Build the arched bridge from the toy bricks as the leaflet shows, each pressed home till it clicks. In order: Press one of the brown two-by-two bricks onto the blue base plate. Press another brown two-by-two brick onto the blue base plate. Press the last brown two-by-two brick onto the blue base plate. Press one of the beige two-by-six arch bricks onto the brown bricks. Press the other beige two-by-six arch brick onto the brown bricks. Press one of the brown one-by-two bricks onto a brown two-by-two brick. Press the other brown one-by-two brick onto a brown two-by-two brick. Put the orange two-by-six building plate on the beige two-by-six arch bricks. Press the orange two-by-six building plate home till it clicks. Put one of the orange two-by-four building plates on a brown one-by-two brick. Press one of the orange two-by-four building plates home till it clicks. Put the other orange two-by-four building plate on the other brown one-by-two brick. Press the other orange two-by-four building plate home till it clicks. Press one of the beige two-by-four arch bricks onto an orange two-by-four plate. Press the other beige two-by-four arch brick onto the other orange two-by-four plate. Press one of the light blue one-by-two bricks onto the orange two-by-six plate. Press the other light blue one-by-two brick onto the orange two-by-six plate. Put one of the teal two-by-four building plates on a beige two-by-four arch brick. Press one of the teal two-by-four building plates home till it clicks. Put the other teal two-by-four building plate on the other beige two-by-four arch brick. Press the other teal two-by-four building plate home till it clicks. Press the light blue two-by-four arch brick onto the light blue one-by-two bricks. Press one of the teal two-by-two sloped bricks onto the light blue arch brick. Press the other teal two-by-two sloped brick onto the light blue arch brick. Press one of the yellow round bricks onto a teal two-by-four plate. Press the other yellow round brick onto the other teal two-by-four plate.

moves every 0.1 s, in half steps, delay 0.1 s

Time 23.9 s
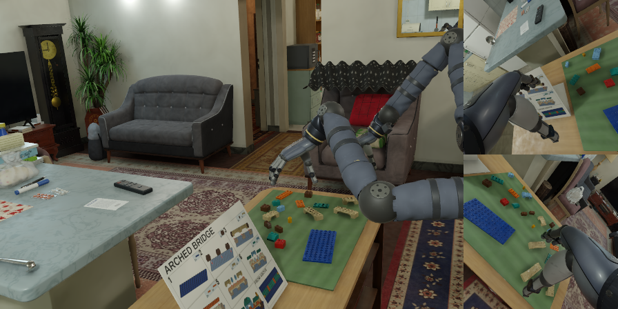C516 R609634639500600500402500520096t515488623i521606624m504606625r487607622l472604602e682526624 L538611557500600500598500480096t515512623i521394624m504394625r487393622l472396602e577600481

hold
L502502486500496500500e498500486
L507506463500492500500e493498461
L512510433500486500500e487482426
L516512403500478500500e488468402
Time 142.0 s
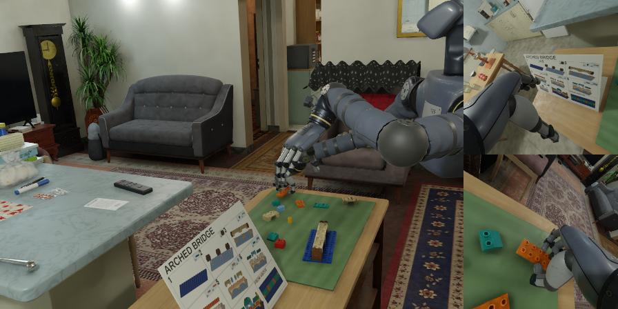C516 R549688720501600500423500563016t518525607i517567608m507544566r490540559l479540553e645614686 L538597530500600500593500537096t515512623i521394624m504394625r487393622l472396602e584560461

R520472386498488500500
R521476378498490500500
R523480374500490500500m500501499r499501499l500501499
R523484374500488500500
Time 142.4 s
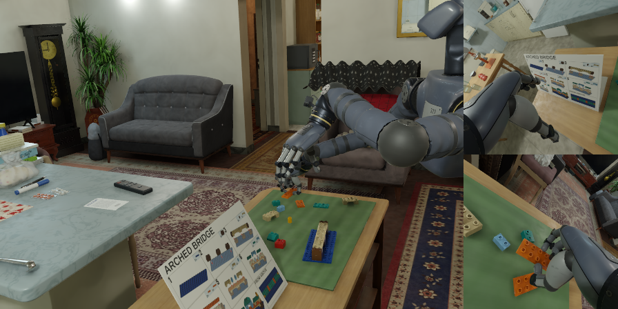C516 R552681697500600500418500557016t518525607i517567608m507544563r490541557l478541551e655613688 L538597530500600500593500537096t515512623i521394624m504394625r487393622l472396602e585560461

R521488374498488500500
R521490374498488500500e481536472
R521492374498488498500e476538467
R521494374498488498500e473546456
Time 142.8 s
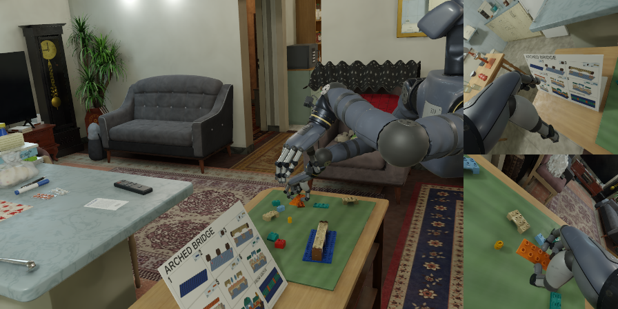C516 R557678669500600500413500550016t518525607i517567608m507545562r490542556l478542551e657618684 L538597530500600500593500537096t515512623i521394624m504394625r487393622l472396602e584560461

R521498374500488500500e470550448
R523502374500488500500e468552444
R521504376500488500500e465552437
R521508378500488500500e464552431
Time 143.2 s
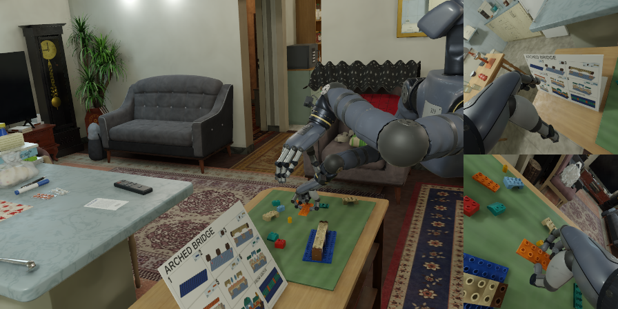C516 R561677641500600500409500542016t518525607i517567608m507545562r490542556l478542551e655627675 L538597530500600500593500537096t515512623i521394624m504394625r487393622l472396602e584560461

R520510384498488500500e464546429
R519510393498490500500e466540431
R517512411500492500500e469530440
R512512433500494500500
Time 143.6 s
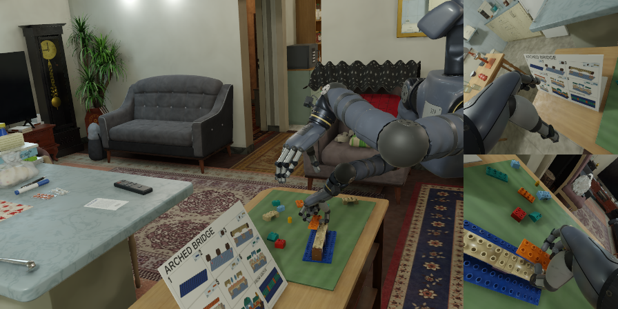C516 R565678615500600500406501534016t518525607i517567608m507545562r490542556l478542551e651637662 L538597530500600500593500537096t515512623i521394624m504394625r487393622l472396602e584560461

R509510457498496500500
R507508475
R505506491500498500500
hold
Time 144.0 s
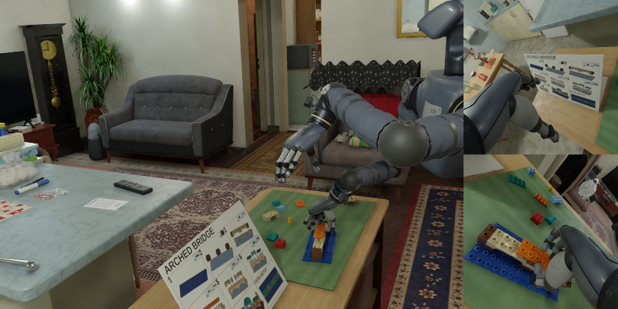C516 R566680604501600499405501531016t518525607i517567608m507545562r490542556l478542551e649640655 L538597530500600500593500537096t515512623i521394624m504394625r487393622l472396602e584560461

hold
hold
hold
R502504500500498498500
R502506500500494498500
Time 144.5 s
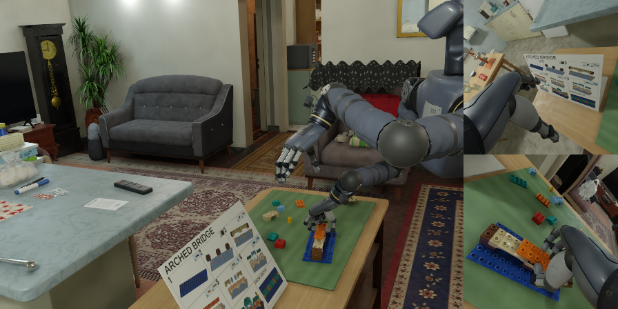C516 R566680604501600500405501530016t518525607i517567608m507545562r490542556l478542551e649640655 L538597530500600500593500537096t515512623i521394624m504394625r487393622l472396602e585560461

R502508500t499511495r500501500
R502508502
R504510500
R504510500
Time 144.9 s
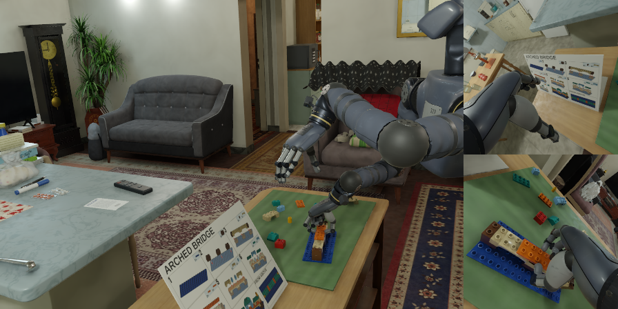C516 R566682604502600500404502528016t517525607i517567608m507545562r490543556l478542551e649640655 L538597530500600500593500537096t515512623i521394624m504394625r487393622l472396602e584560461

hold
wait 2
R504504500
R504500500
R504498500
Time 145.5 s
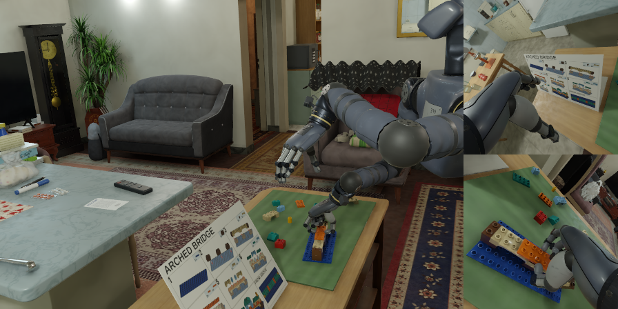C516 R566682604502600500404502528016t517525607i517567608m507545562r490543556l478542551e649640655 L538597530500600500593500537096t515512623i521394624m504394625r487393622l472396602e584560461

R502498498500502500500
hold
R502502500
R502506500
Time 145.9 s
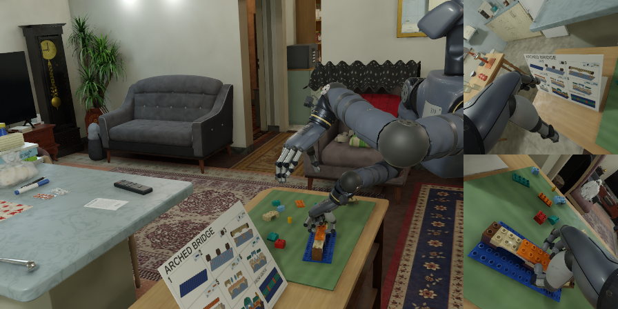C516 R566682604502600500404502529016t517525607i517567608m507545562r490543556l478542551e649640655 L538597530500600500593500537096t515512623i521394624m504394625r487393622l472396602e584560461

R504510500
hold
hold
hold
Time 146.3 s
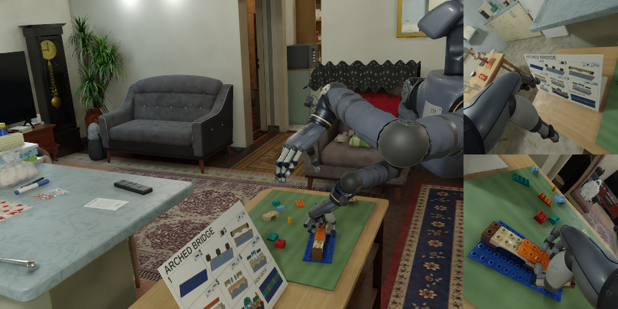C516 R566682604501600500404501529016t517525607i517567608m507545562r490543556l478542551e650640654 L538597530500600500593500537096t515512623i521394624m504394625r487393622l472396602e584560461

Rt500508497i502490496
R502504500t500503499i501496499
Rt500499500i500501500
Rt500498500i500502500
R502502500t499496500i499504500
R504498500t499495500i499504500
R504490502t499495500i499506500m500499505r500499502l500498504
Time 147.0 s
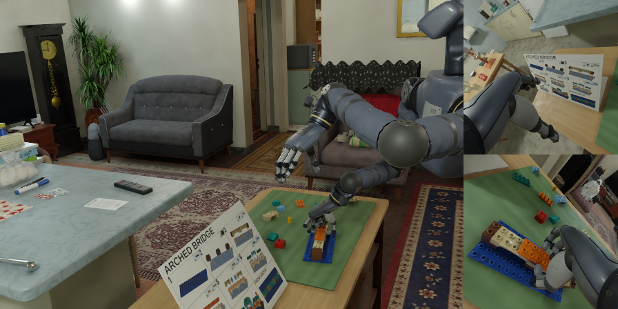C516 R566682603502600500404502529020t517522607i517570608m507545562r490543556l478542551e649641654 L538597530500600500593500537096t515512623i521394624m504394625r487393622l472396602e585560461

R504482502t500498500m500498507r500498506l500499503
R510482499m500499509r500499504l501498506
R519488494i500500499l501500503
R533496492m500500505r500500502l500500503
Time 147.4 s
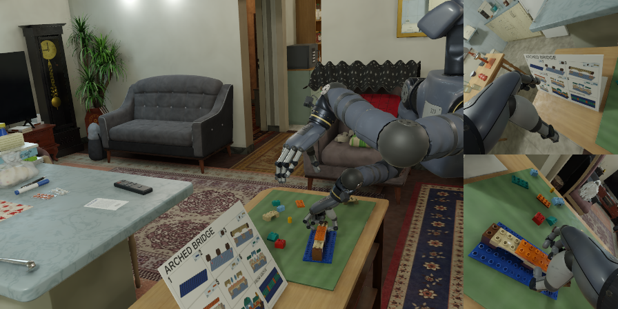C516 R568679603502600500404502529025t516519607i516575608m507543570r490541561l478540556e649640655 L538597530500600500593500537096t515512623i521394624m504394625r487393622l472396602e584560461

R539504491l500500502
R529514493r500500502e500500500
R512524499r500500502
R502546502r500500502l501500501
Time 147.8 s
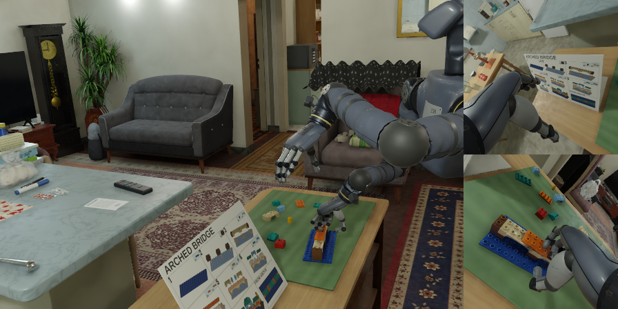C516 R574680602501600500404501529025t516519607i516574607m507543574r490541563l478540558e653640655 L538597530500600500593500537096t515512623i521394624m504394625r487393622l472396602e584560461

R502566500r500500502
R508558499i499504505
R513544495i498506509r500499501l500499501
R510516497i498506511r500499501
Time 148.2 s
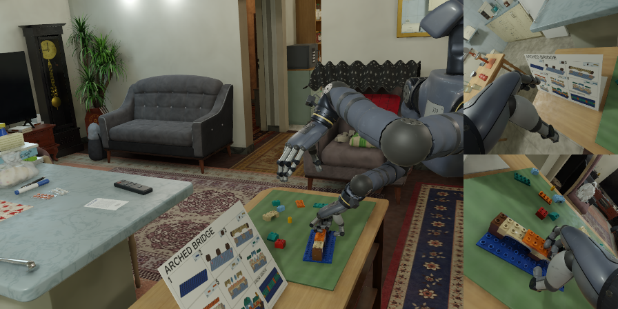C516 R572683602496600500404496529023t516519607i518571600m507543574r490541565l479540559e655640655 L539596530499600500593501537096t515512623i521394624m504394625r487393622l472396602e584559461

R510488497
R506476501i498506510
R504472502i499503504
R506480501i500500499
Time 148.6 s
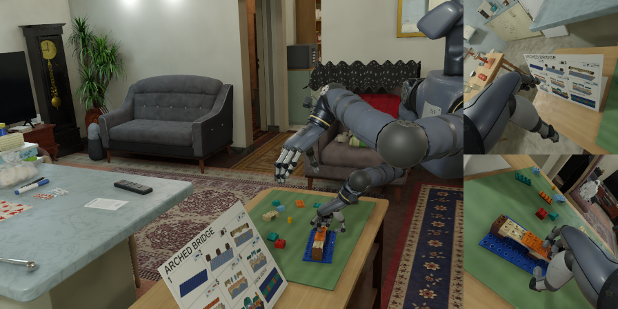C516 R573679602501600500404501529026t516519607i516578612m507543574r490540566l478539560e654641655 L537597530500600500593500537096t515512623i521394624m504394625r487393622l472396602e584560461

Ri501497496e478498499
Ri501497496
R500502502
hold
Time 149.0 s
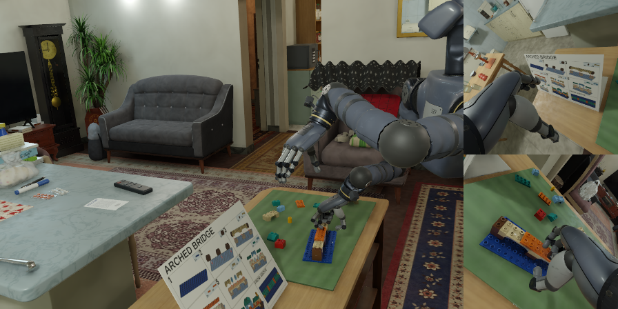C516 R574677601502600500404502529025t516519607i516575608m507543574r490540566l478539560e653640655 L538597529500600500593500538096t515512623i521394624m504394625r487393622l472396602e585560461

hold
hold
R502502500
hold
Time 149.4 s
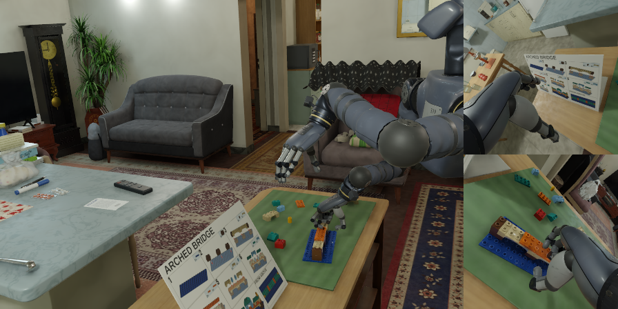C516 R574677602502600500404502529025t516519607i516574607m507543574r490540566l478539560e653640655 L538597530500600500593500537096t515512623i521394624m504394625r487393622l472396602e584560461

hold
hold
hold
R479500504t499497500i499503500
R453498508
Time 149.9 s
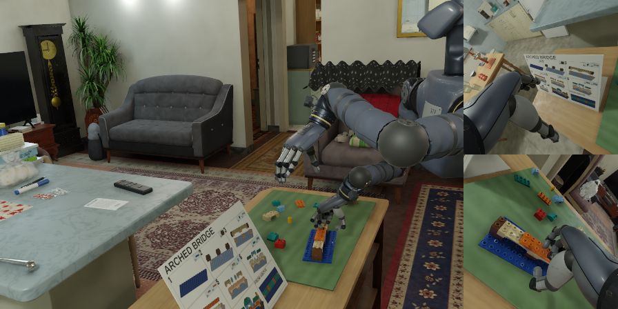C516 R574677602502600500404502529025t516519607i516574607m507543574r490540566l478539560e653640655 L538597530500600500593500537096t515512623i521394624m504394625r487393622l472396602e584560461

R424496513500502500500t500497500
R399498516i500501500
R383504518500502502500e403488472
R373508521e399480470
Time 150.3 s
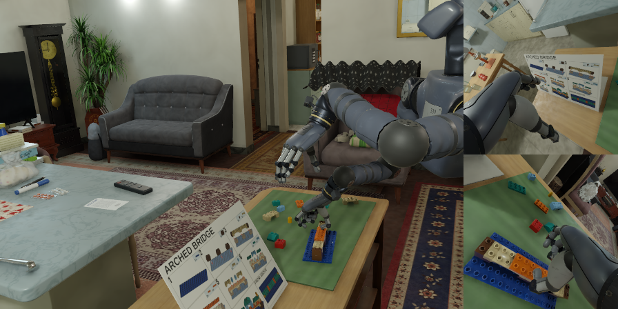C516 R557677604502600500405502530029t516516607i516577608m507543574r490540566l478539560e642640652 L538597530500600500593500537096t515512623i521394624m504394625r487393622l472396602e584560461

R370514523500502502500e398476462
R371518521e399470456
R379522520500502502500e401464450
R391524517e408460447
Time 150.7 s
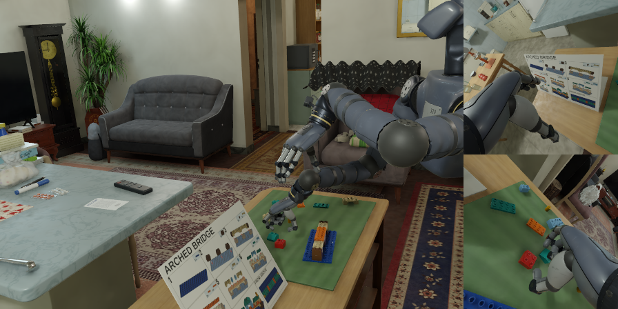C516 R529680609502600500405502531029t516516607i516577608m507543574r490540566l478539560e622636646 L538597530500600500593500537096t515512623i521394624m504394625r487393622l472396602e584560461

R412526514500502504500e420460448
R432524512
R459520509
R479514506
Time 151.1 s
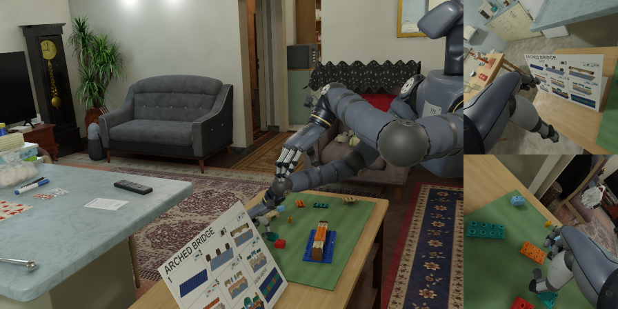C516 R508685612501600500405501532029t516516607i516578608m507543574r490540566l478539560e608629637 L538597530500600500593500537096t515512623i521394624m504394625r487393622l472396602e584560461

R494508503
hold
hold
hold
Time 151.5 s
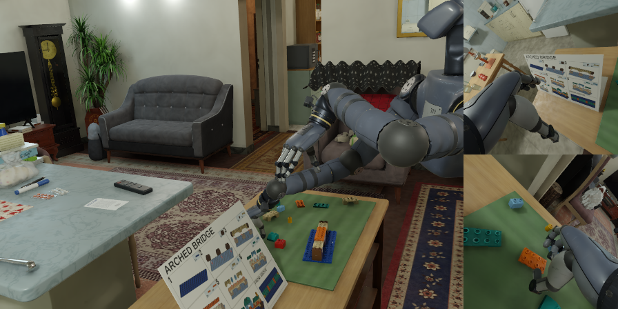C516 R504687612501600500405501532029t516516607i516578608m507543574r490540566l478539560e605627635 L538597530500600500593500537096t515512623i521394624m504394625r487393622l472396602e584560461

hold
hold
R506500501
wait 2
R504500500
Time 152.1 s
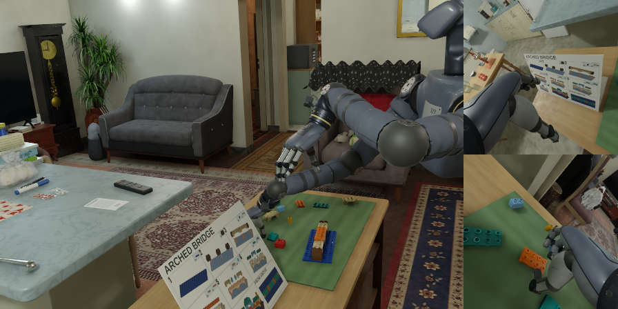C516 R504687612500600500405500532029t516516607i516578608m507543574r490540566l478539560e605627635 L538597530500600500593500537096t515512623i521394624m504394625r487393622l472396602e584560461

hold
R504506500t500505499i500495500
R506516501
R506524501i501495500
R506530501t501503500i501495500
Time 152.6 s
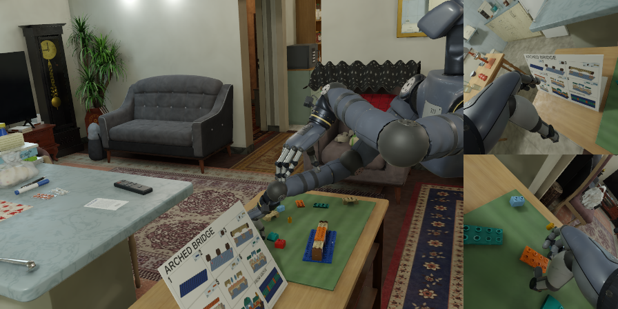C516 R504690612500600500405500532023t516520606i516573608m507543574r490540566l478539560e605627635 L538597530500600500593500537096t515512623i521394624m504394625r487393622l472396602e585560461

R506526501i501495500
R506518501t500502500i500495500
R504510500t500502500i500495500
Rt501504500i500501500
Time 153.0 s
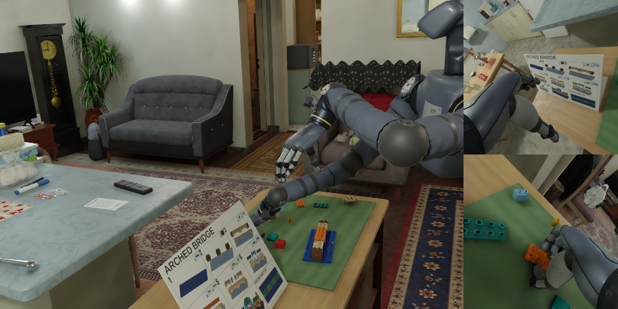C516 R504695612500600500405500532018t517523606i517568607m507543574r490540566l478539560e605628633 L538597530500600500593500537096t515512623i521394624m504394625r487393622l472396602e584560461

Rt500501500i500499500
Rt500505499i501494498m500500498r500501498l501501498
Rt501509497i502489496m500500497r500500497
Rt501510497m500500497r500500497l501501497
Rt501512496i502488495m500500497r500500497
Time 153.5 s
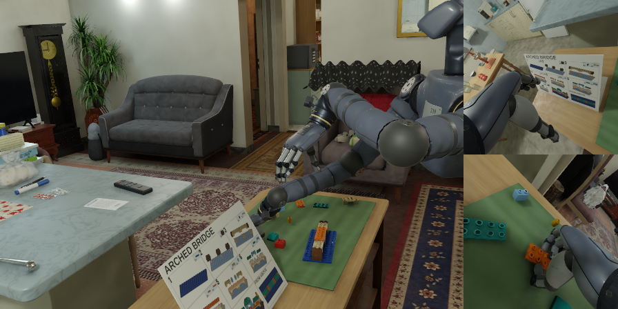C516 R504695612500600500405500532016t517524606i517567607m507543572r490540564l479539558e605628632 L538597530500600500593500537096t515512623i521394624m504394625r487393622l472396602e584560461

Rm500500497r500500497l500500498
Rm500500497r500500497l500500498
R515492496m500500497r500500497l500500498
R530474487
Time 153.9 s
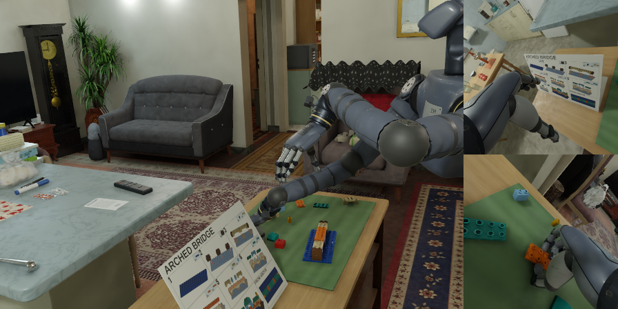C516 R505694612500600500405500532015t517525607i517567607m507543568r490540560l479540555e605628632 L538597530500600500593500537096t515512623i521394624m504394625r487393622l472396602e584560461

R553456476500498500500m500500497r500501497l500501498
R577448465
R594452455e539524515
R605460450m500501498r500501499l500501498e541524511
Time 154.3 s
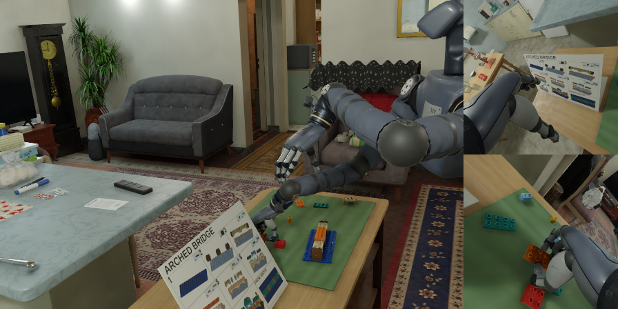C516 R517685606500600500405500531015t517525607i517567607m507543565r490541557l478541553e613633637 L538597530500600500593500537096t515512623i521394624m504394625r487393622l472396602e585560461

R609470449e542524501
R609480447e543522493
R607488448500498498500m500501499r500501499
R600496452
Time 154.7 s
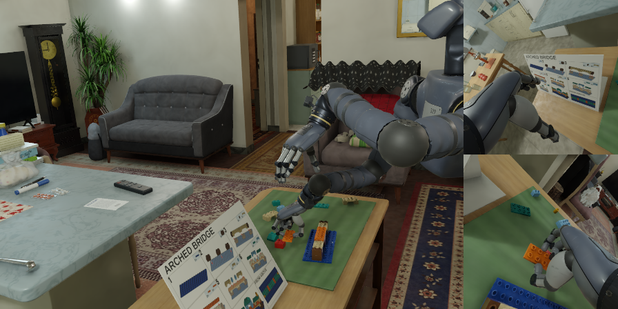C516 R540679594500600499405500531016t517525607i517567607m507544563r490542557l478542551e626639640 L538597530500600500593500537096t515512623i521394624m504394625r487393622l472396602e585560461

R588502458
R571508466
R549512478
R532512486
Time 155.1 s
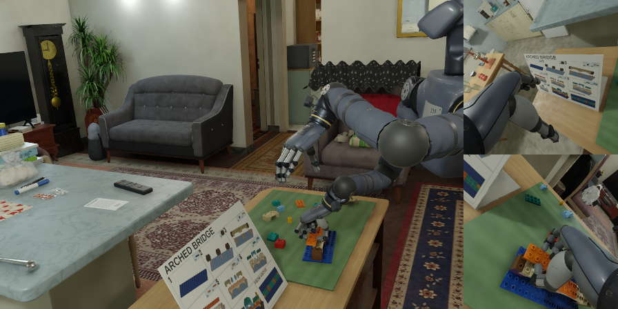C516 R557679586500600500405500531016t517525607i517567607m507545563r490543556l478542551e637644638 L538597530500600500593500537096t515512623i521394624m504394625r487393622l472396602e584560461

R519508492
hold
hold
hold
R502504502500496498500
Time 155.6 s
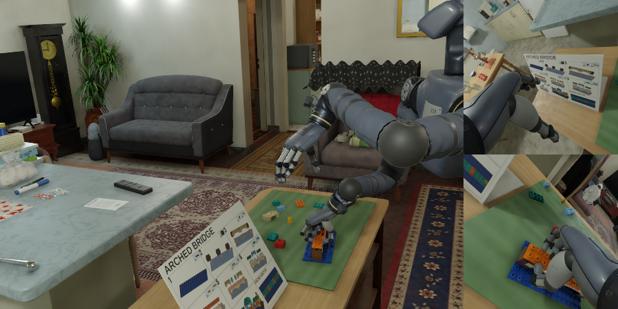C516 R560680584501600500405501531016t517525607i517567607m507545563r490543556l478542551e640644637 L538597530500600500593500537096t515512623i521394624m504394625r487393622l472396602e584560461

R502506504498494496500
R502508504e479494504
R504510502
R502510500
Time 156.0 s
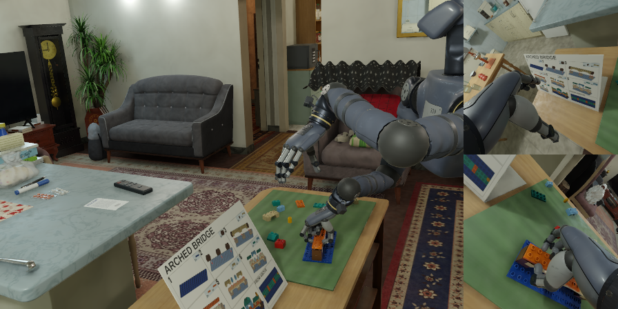C516 R560681585503600499404503528016t517525607i517567607m507545563r490543556l478542551e639644639 L538597530500600500593500537096t515512623i521394624m504394625r487393622l472396602e584560461

R502510500
hold
hold
hold
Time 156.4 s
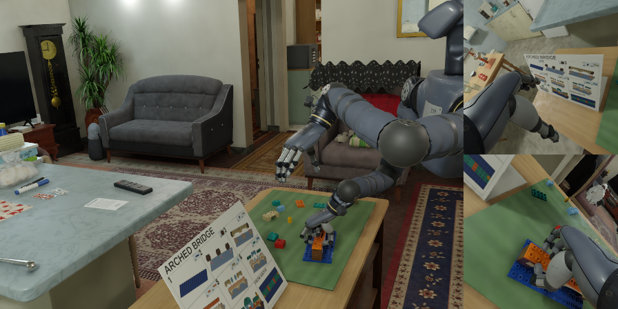C516 R560682585502600499404503528016t517525607i517567607m507545563r490543556l478542551e639644639 L538597530500600500593500537096t515512623i521394624m504394625r487393622l472396602e584560461

Rt500506498i501494498
Rt500501500i500499500
Rt500498500i500501500
Rt500497500i500503500
Rt500495501i500504500
Rt499494501i499507500m500499503r500499502l500499501
Rt499497499i499505500m500499507r500497503l501497503
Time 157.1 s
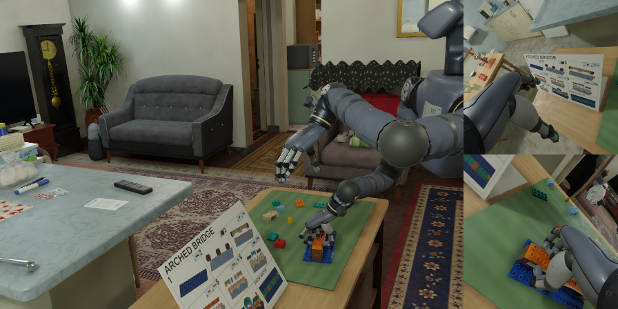C516 R560683585503600499404503528022t517521608i517570608m507545563r490543556l478542551e639644639 L538597530500600500593500537096t515512623i521394624m504394625r487393622l472396602e584560461

Rm500498507r500498506l501498505
Rm500499507r500499504
Rm500500505r500500503l500500502
Rr500500502l500500502
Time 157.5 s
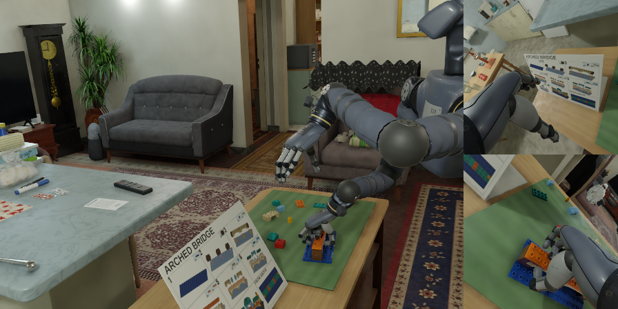C516 R560683584503600499404503528025t516519606i516575608m507543571r490540562l479539556e639644639 L538597530500600500593500537096t515512623i521394624m504394625r487393622l472396602e584560461

Rr500500502
R504498502r500500502
Rr500500502l500500502
R502494500r500500502
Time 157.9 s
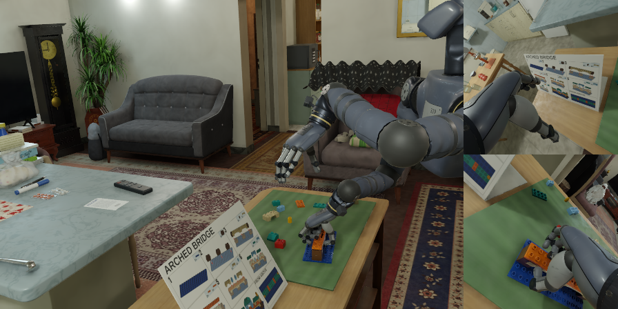C516 R561682585503600499404503528025t516519606i516575608m507544574r490540564l478539557e639644639 L538597530500600500593500537096t515512623i521394624m504394625r487393622l472396602e584560461

R502486500
R506482499l501500501
R514484498
R527490495
